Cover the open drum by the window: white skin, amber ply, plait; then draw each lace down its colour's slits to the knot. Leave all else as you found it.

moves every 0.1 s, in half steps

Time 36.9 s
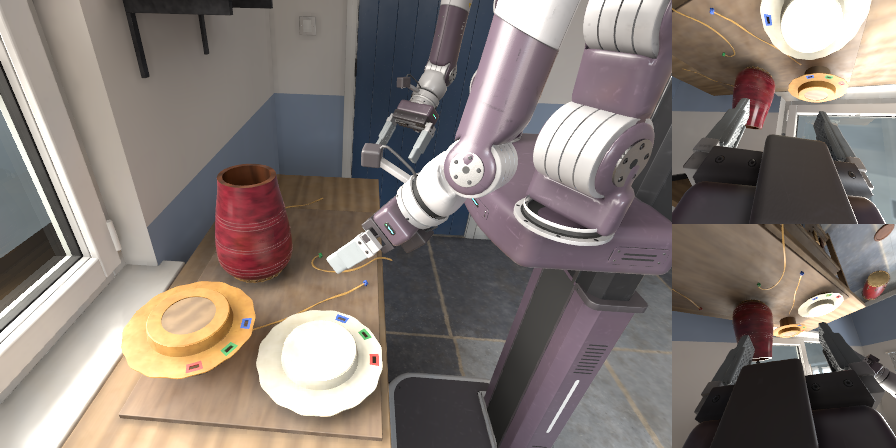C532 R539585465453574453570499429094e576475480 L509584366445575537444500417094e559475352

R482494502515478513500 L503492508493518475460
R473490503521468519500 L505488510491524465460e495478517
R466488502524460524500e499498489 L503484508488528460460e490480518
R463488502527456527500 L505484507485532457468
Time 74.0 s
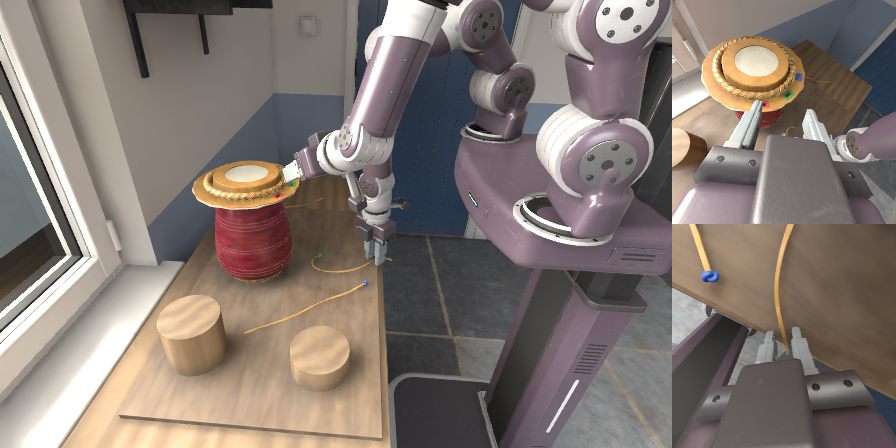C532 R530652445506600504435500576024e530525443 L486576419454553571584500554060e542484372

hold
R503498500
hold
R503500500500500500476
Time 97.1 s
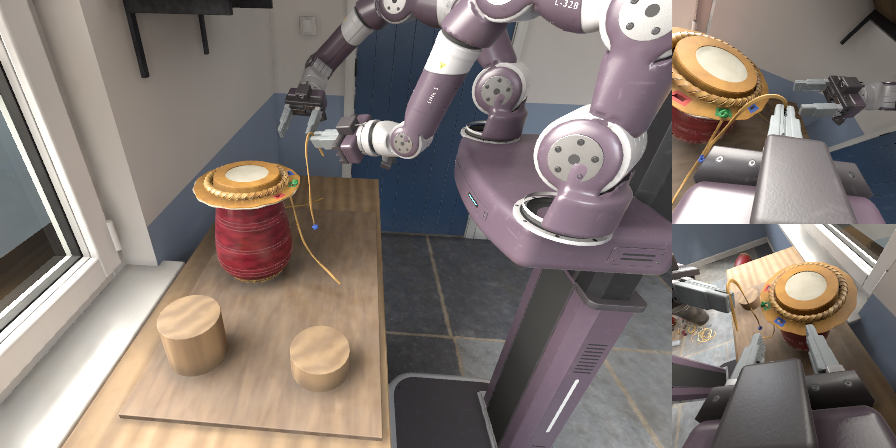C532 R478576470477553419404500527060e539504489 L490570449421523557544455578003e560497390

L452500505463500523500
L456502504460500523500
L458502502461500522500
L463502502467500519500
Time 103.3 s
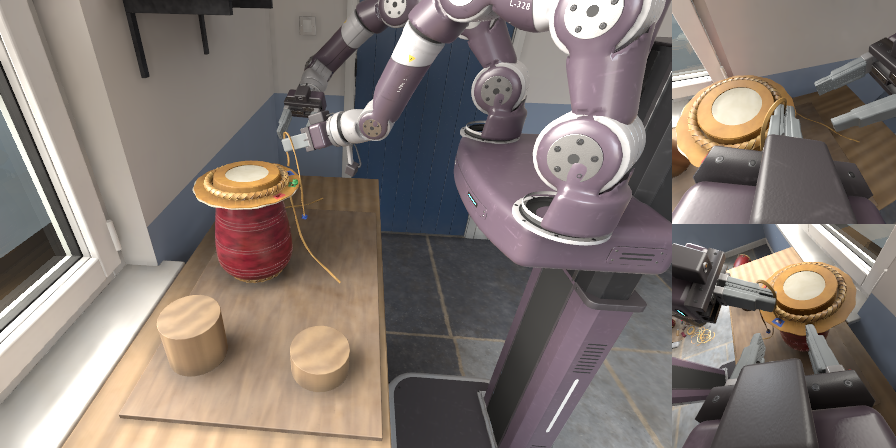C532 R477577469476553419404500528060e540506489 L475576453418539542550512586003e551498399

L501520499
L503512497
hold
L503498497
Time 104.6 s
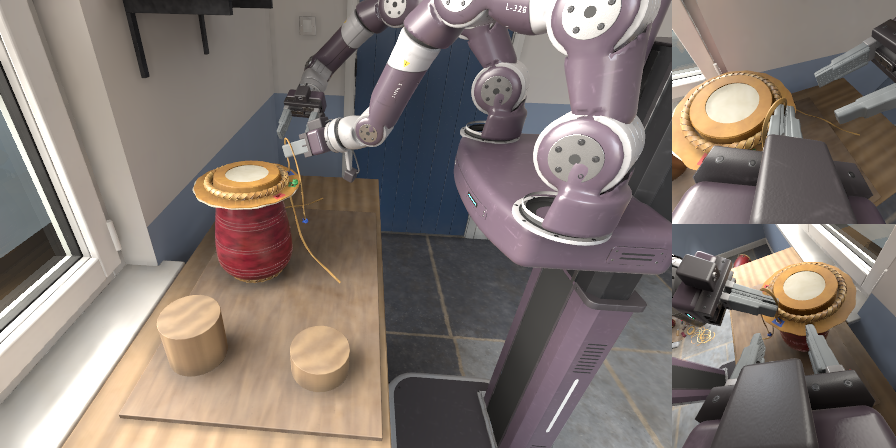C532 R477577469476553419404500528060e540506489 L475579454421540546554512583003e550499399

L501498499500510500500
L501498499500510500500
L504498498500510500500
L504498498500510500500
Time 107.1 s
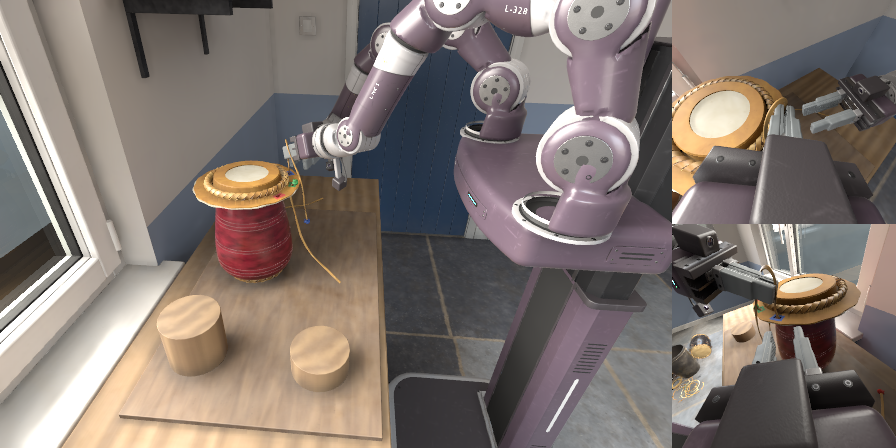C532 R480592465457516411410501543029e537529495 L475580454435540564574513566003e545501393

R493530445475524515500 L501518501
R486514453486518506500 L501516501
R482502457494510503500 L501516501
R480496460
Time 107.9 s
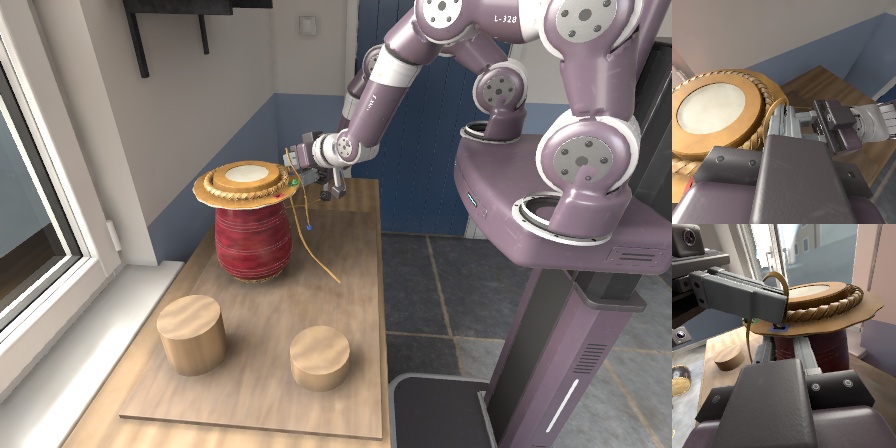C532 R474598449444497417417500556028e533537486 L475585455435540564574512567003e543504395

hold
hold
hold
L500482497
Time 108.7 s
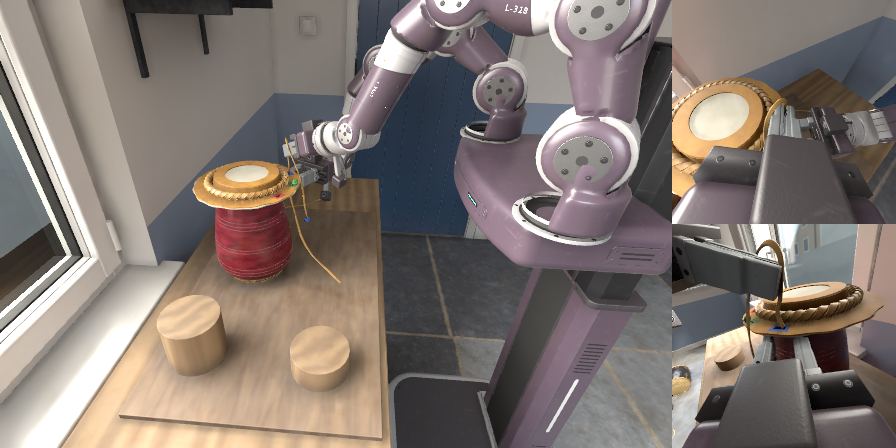C532 R474598449444497417417500556028e533537486 L475579455435540564574512566003e546499393

L501470499
L501482499
hold
hold
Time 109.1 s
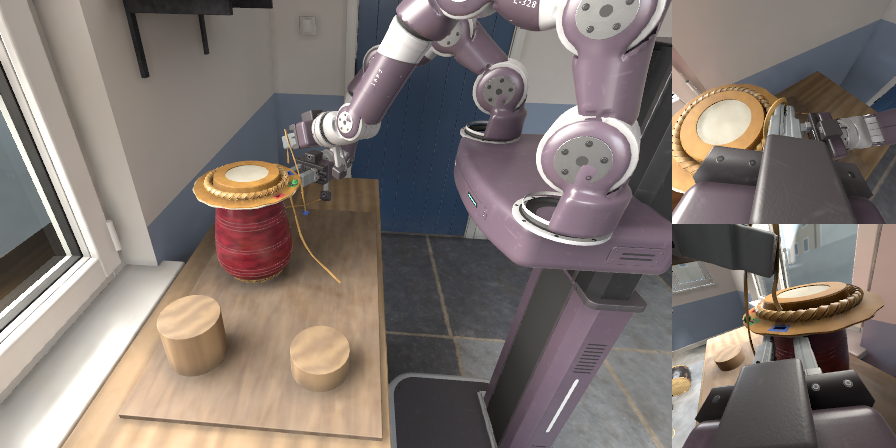C532 R474598449444497417417500556028e533537486 L475574455435540564574512566003e547497392

hold
hold
L504508490
L505520486
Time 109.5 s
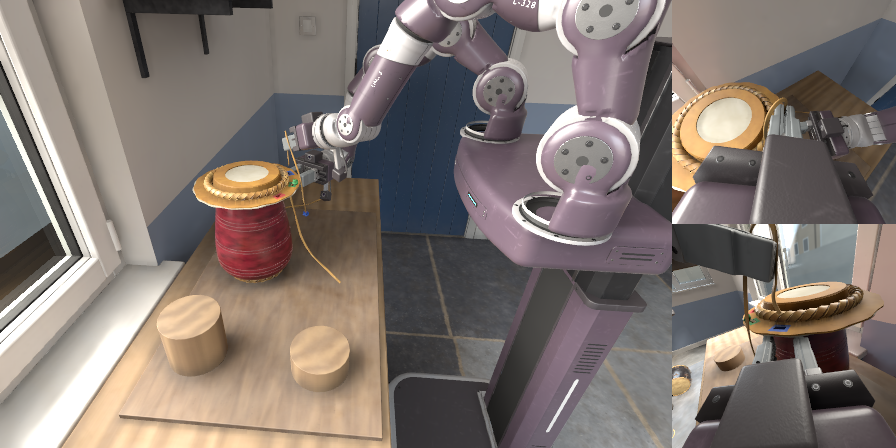C532 R474598449444497417417500556028e533537486 L475575455435540564574512566003e547497392

L504522487
L501516493
L503508497
L503502497
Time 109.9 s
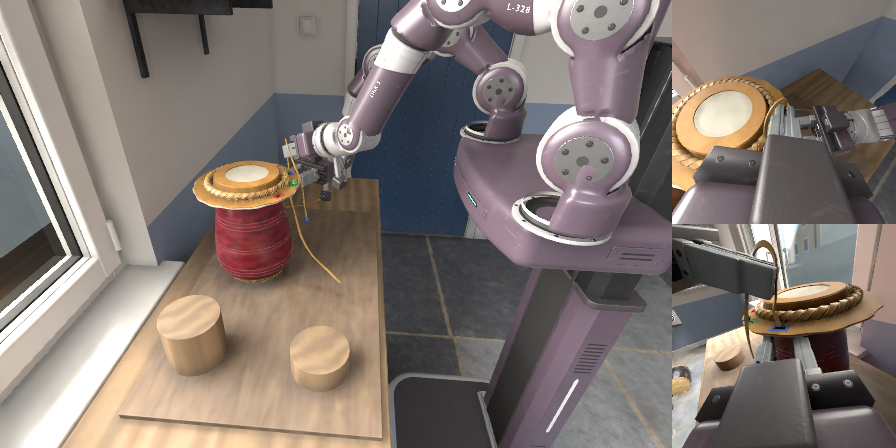C532 R474598449444497417417500556028e533537486 L475579453435540564574512566003e545499392

hold
hold
hold
hold
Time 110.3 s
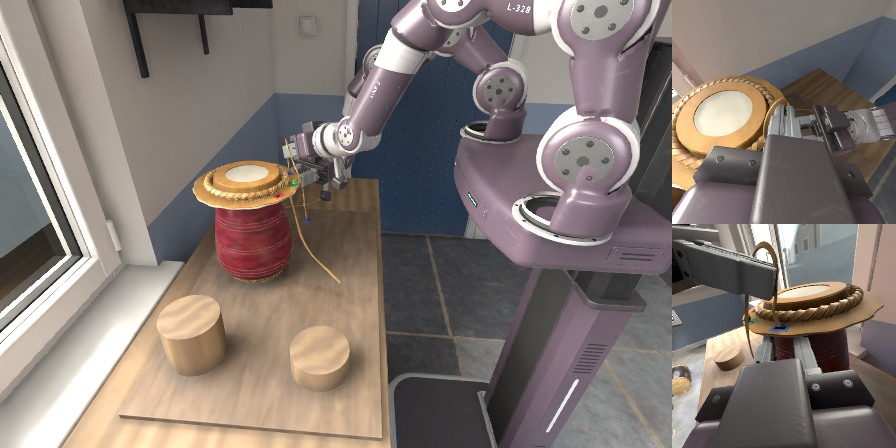C532 R474598449444497417417500556028e533537486 L475579453435540564574512566003e545499392

L501502499
L501508499
L501510499
L503510497
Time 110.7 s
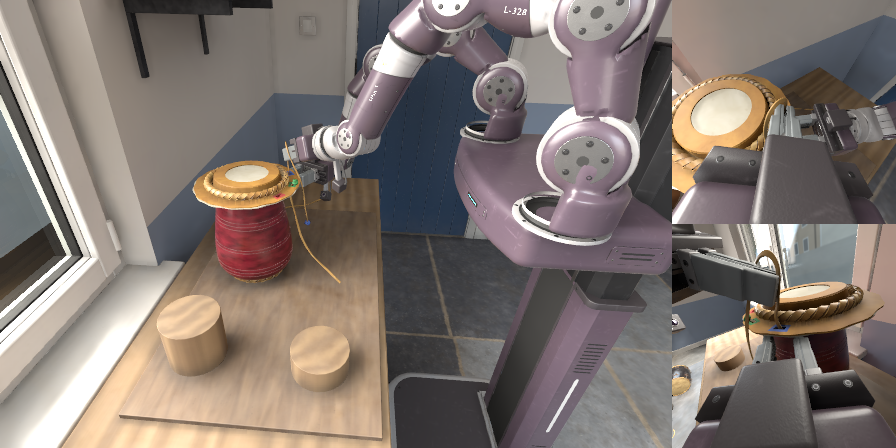C532 R474598449444497417417500556028e533537486 L475581453435540564574512566003e545501393

hold
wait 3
L501498499
hold
hold
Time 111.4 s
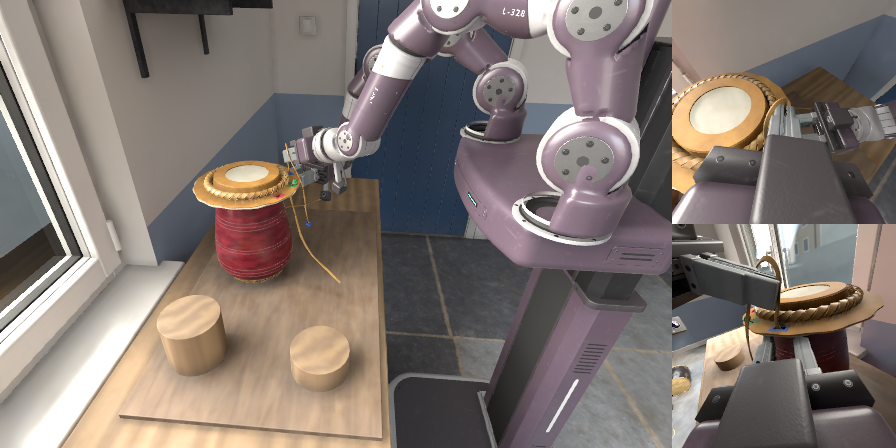C532 R474598449444497417417500556028e533537486 L475582453435540564574512566003e544501393

hold
L503506500
L503514500
L503516500
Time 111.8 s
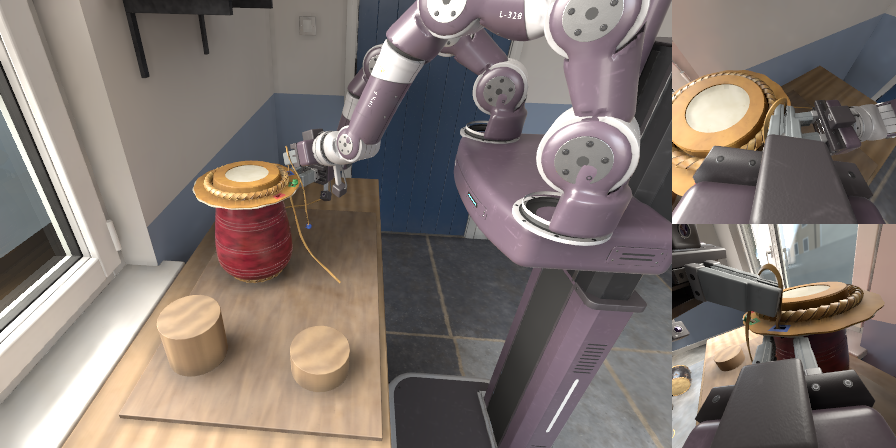C532 R474598449444497417417500556028e533537486 L475584453435540564574513566003e544502394

L503516500
L503510500
hold
hold
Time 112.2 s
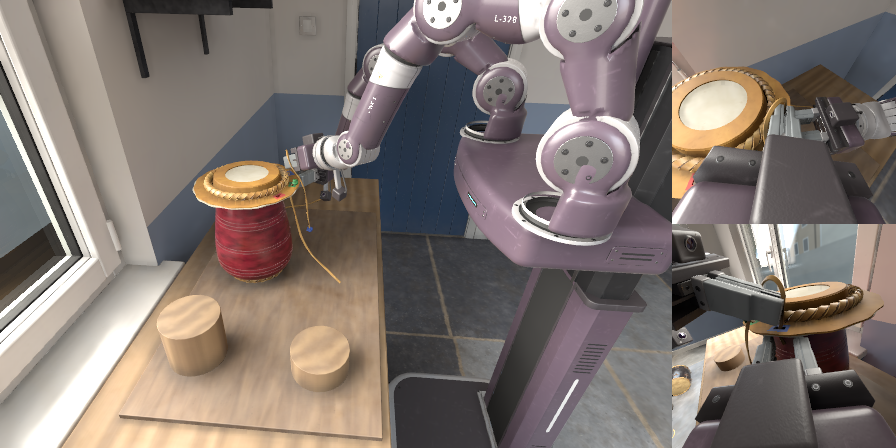C532 R474598449444497417417500556028e533537486 L475586454435540564574513566003e543504395

hold
hold
R503498497500500500472
hold
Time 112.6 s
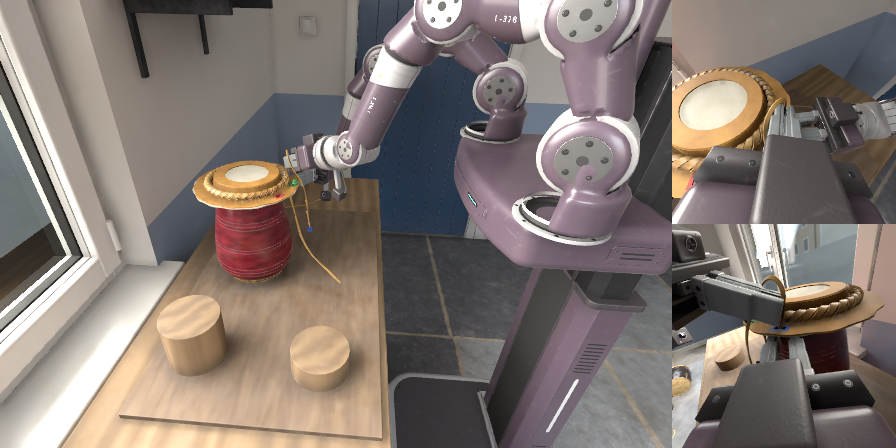C532 R474598449444497417417500556004e533537486 L475586454435540564574512566003e543504395

hold
hold
hold
hold
L501498499500500500513
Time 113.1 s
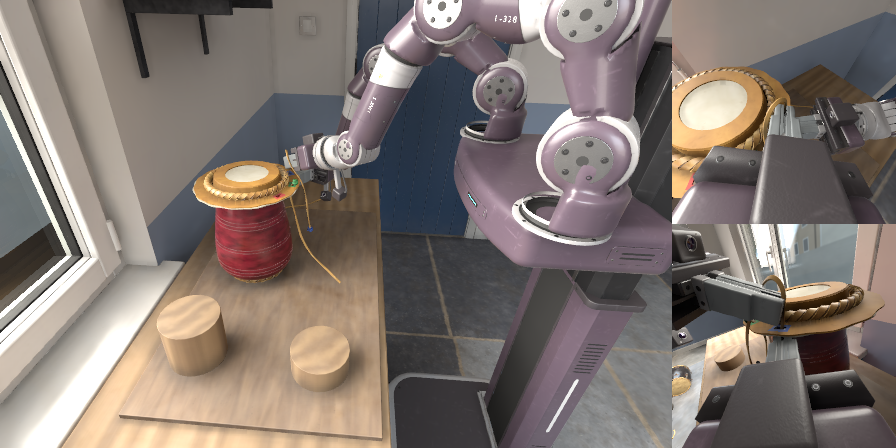C532 R474598449444497417417500556003e533537486 L475586454435540564574512566003e543504395

hold
hold
hold
R506508503 L509490490
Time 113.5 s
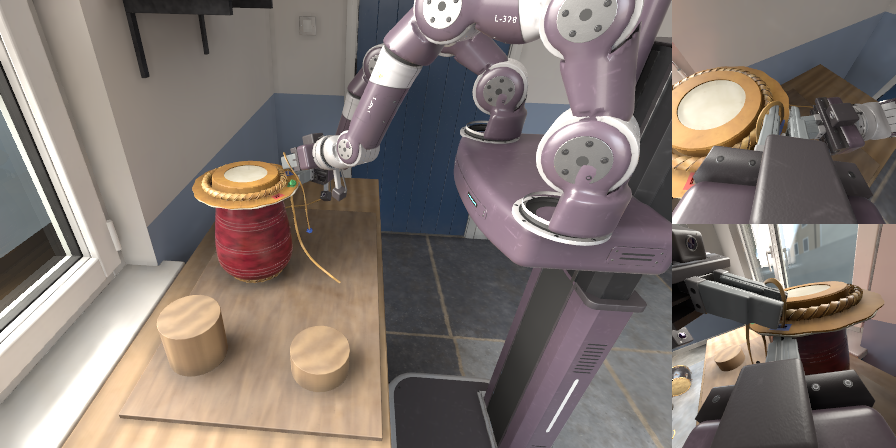C532 R474598449444497417417500556003e533537486 L475586454435541564574512566016e543504395

R512528511504500498500 L524474476
R524544524512502492500 L529462459501502501500
R537556539523504483500 L525458442501506501500
R545562549533504476500 L502462429501512501540
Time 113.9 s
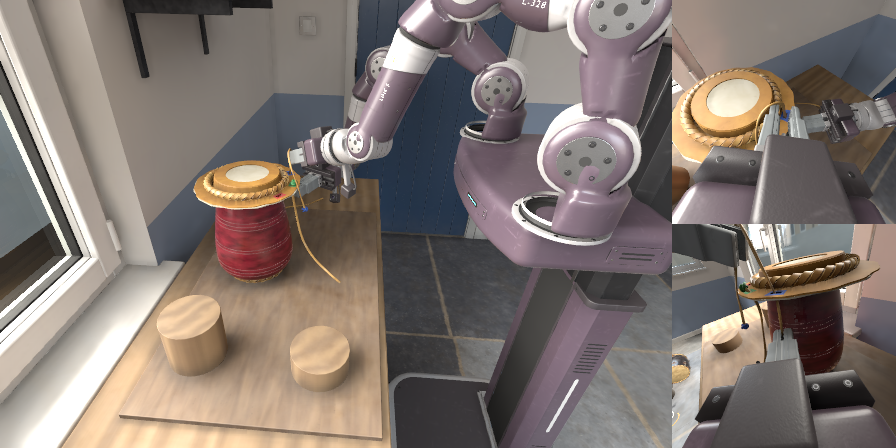C532 R480609456443511419418500558003e535539490 L480578444437540567576513564016e547497388

R550566555537502471500 L467476420501518501540
R551568560539502468500 L457490416501524499540
R550568561542504468500 L473494419501532496515
R554566562542504468500 L505492426501538490500
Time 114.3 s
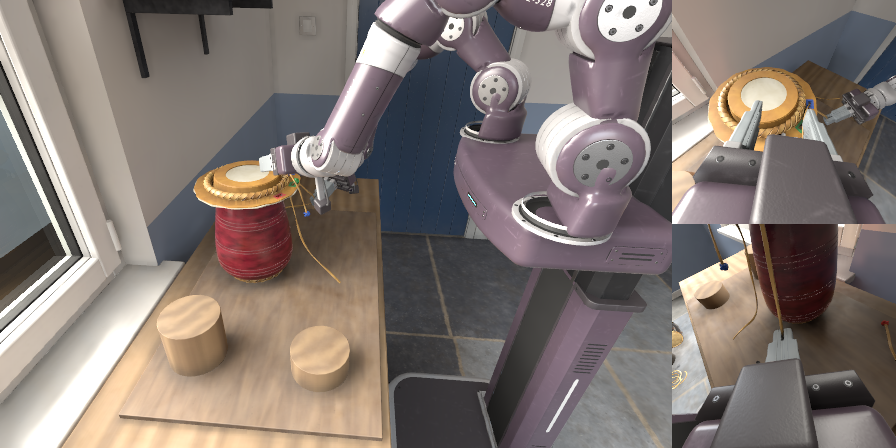C532 R491624470447546429420501560003e541533496 L473576426453540578587511548060e539495375

R559564564541504470500 L538490434498544485500
R557564565541504470500 L535492432493542483500
R554562565541502470500 L500500422489536485500
R548556557534502474500 L473504425489528488500
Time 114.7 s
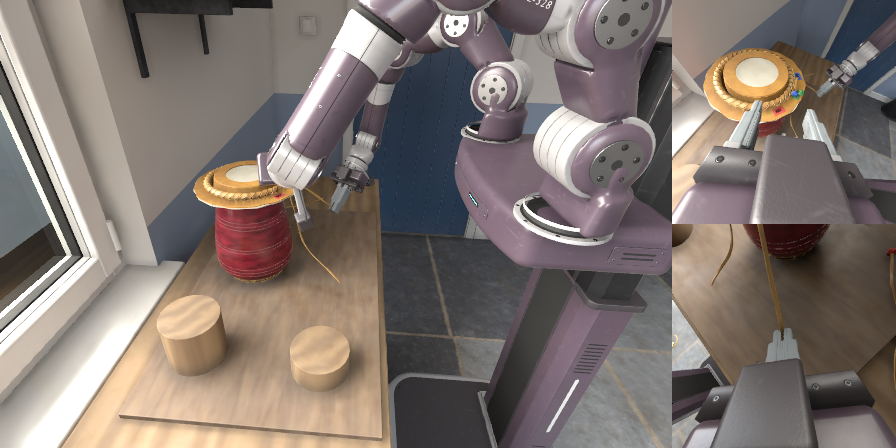C532 R503637484458574448422500563003e544529500 L476575410481549585598502521060e533494363

R535546545523502483500 L470504441491518492500
R527536533514502491500 L483502466493510496500
R524528527 L496498486
R519518517 L504496498500502500500
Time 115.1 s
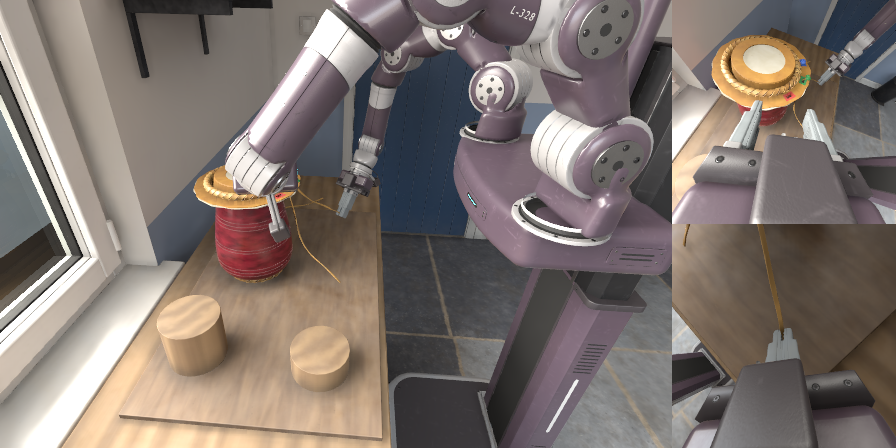C532 R508645490462581454423500564003e546532503 L472576404488553584599499514060e528497359

hold
R503500500501500499528
hold
hold
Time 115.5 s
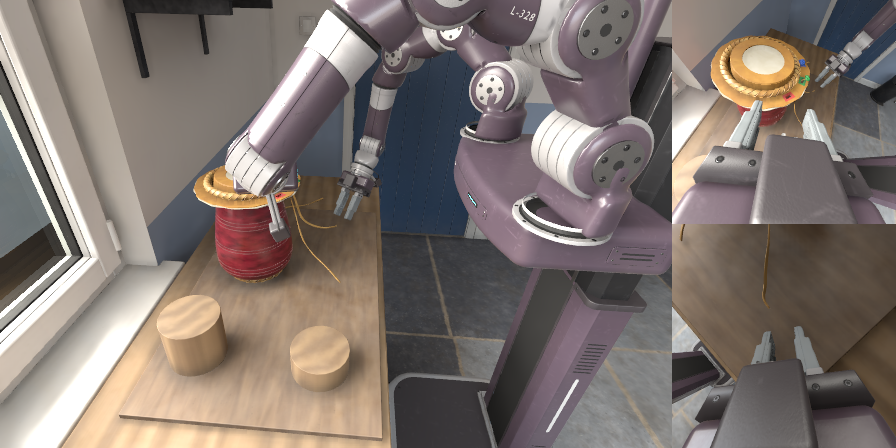C532 R509646491463581455423500564031e546533503 L472576404489553584599499514060e528497359

R501498499
hold
hold
hold
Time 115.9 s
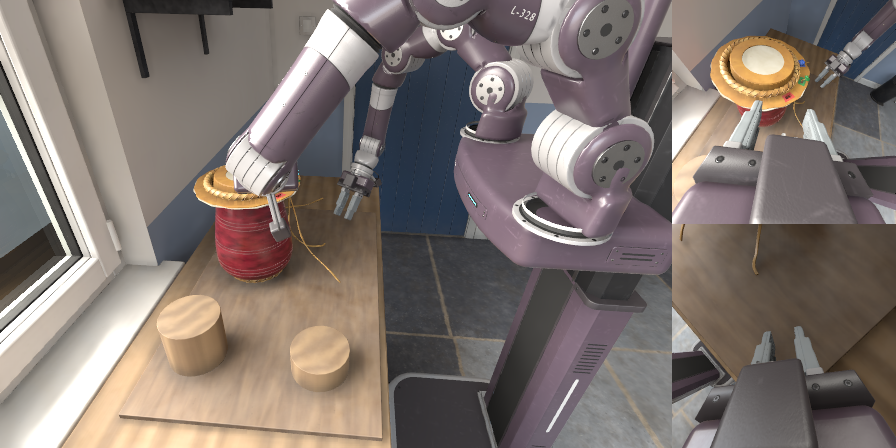C532 R509646491463581455423500564031e546533503 L473576404489553584599499514060e528497359

hold
hold
L501498499
hold
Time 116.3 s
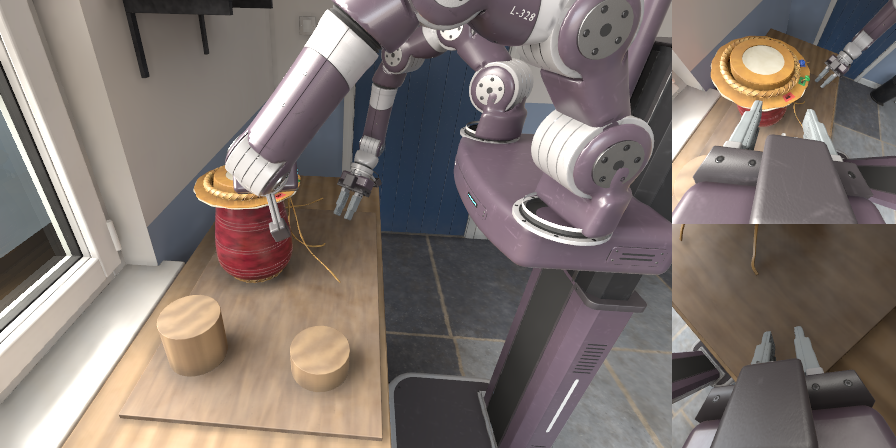C532 R509646491463581455423500564031e546533503 L472576404489553584599499514060e528497359

hold
hold
hold
hold
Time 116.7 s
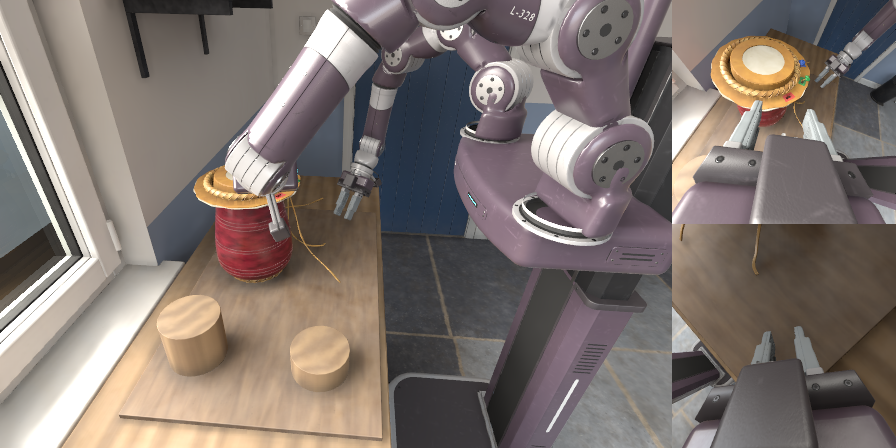C532 R509646491463581455423500564031e546533503 L472576404489553584599499514060e528497359

R505476510501502501500 L501500499499500501500
R505454524504506504514
R495460547516518509500e531464490 L503498500e499498501
R482478567528530514500e519486490 L503498500501500501500e501504501
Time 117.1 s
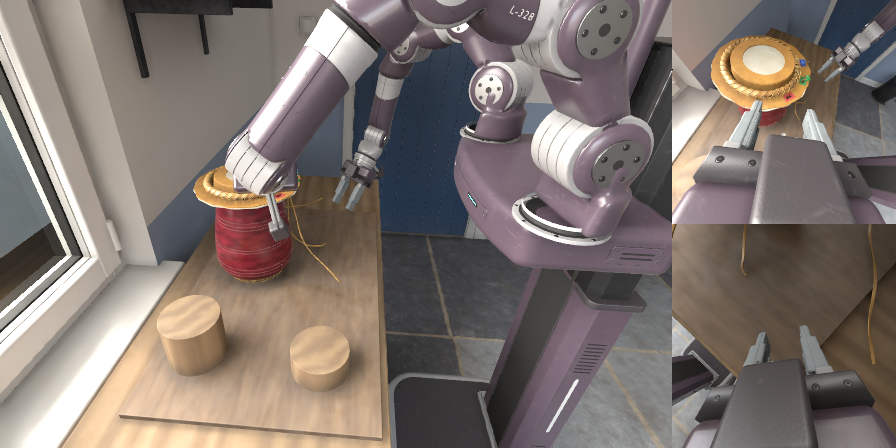C532 R509640497457582462427494568045e550527503 L472576404488553584599500514060e528497359

R474488579533536517500
R475494585536536517500
R475500596542534511500
R476506607544532502500
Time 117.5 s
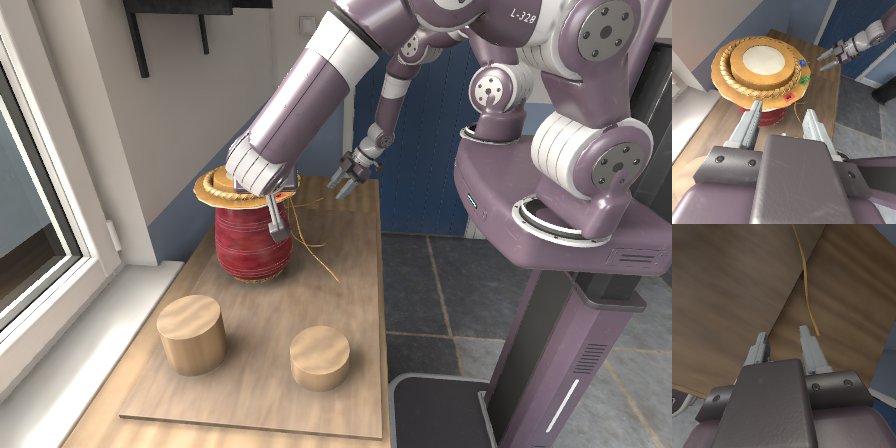C532 R502639519442582502451463579045e555527499 L472576404488553584599500514060e528498359

R479512616545526489500
R482518618544520478500
R482522607539516468500
R480520585532512462500
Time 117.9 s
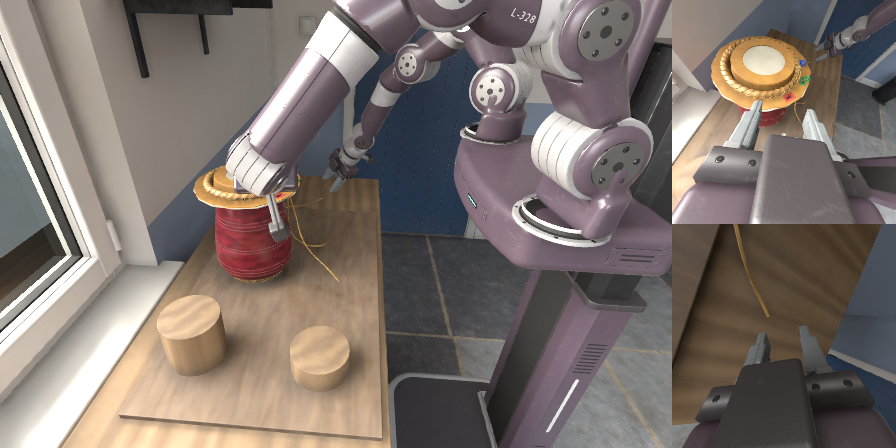C532 R498642541456584531455450573045e553537495 L472576404488553584599500514060e528498359

R475512537515508454500e435522503 Le499502501
R471502485497504452500 L503498497
R472492448479498457500
R476486428467494465500
